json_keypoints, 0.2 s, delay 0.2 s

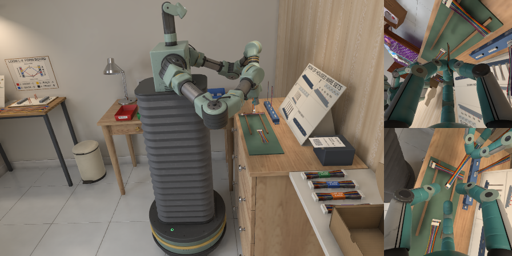R 421 -142 1104, 8 70 -71, 99 -12 0, 30, tips 0 -23 146, 19 11 147, -20 12 146. L 448 -33 1107, -7 -56 -83, 43 73 -53, 0, tips 0 9 146, 5 -3 146, -7 -4 146. Base. Camera 228 -1411 1588, -9 89 -45, 99 5 -9
{"right": {"points": [410.4, -226.1, 1189.3, 395.9, -139.1, 1104.3, 445.2, -145.0, 1104.4], "thumb": [0.0, -22.9, 146.5], "index": [19.5, 11.4, 146.6], "middle": [-20.0, 11.6, 146.4]}, "left": {"points": [456.7, 34.0, 1206.2, 452.7, -25.5, 1101.6, 444.1, -40.2, 1112.2], "thumb": [0.0, 9.4, 146.2], "index": [5.2, -3.0, 146.0], "middle": [-7.2, -4.0, 145.8]}, "base": [0.0, 0.0, 0.000]}

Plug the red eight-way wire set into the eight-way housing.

{"right": {"points": [416.0, -188.9, 1177.5, 399.2, -107.8, 1087.2, 448.2, -116.0, 1084.4], "index": [19.5, 11.6, 146.5], "middle": [-20.0, 11.7, 146.4]}, "left": {"points": [488.2, 45.8, 1228.7, 494.0, 18.4, 1111.4, 472.7, 6.5, 1115.7], "thumb": [0.0, -7.7, 136.2], "index": [-8.9, 9.0, 134.9], "middle": [9.8, 9.1, 132.8]}}
